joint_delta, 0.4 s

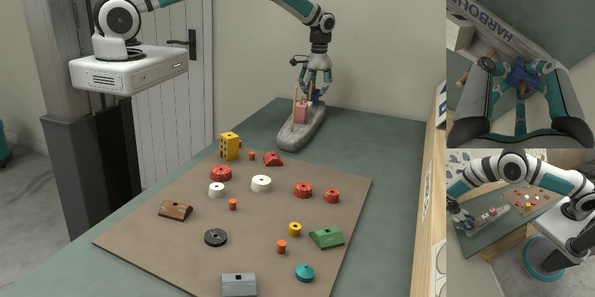R joints -47 63 56 -1 60 -24, 546 520 909, 2 0 -100, 32 95 1, 46, tips 0 -32 146, 29 -9 147, 20 27 146, -16 22 146, -25 -8 146. Torso joints 730. Base. Camera 741 -794 1292, -36 82 -44, 91 41 1

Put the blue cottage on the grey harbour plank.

R500503500500497500502t500499500i501500500m501501500r500501500l499500500 B500500500
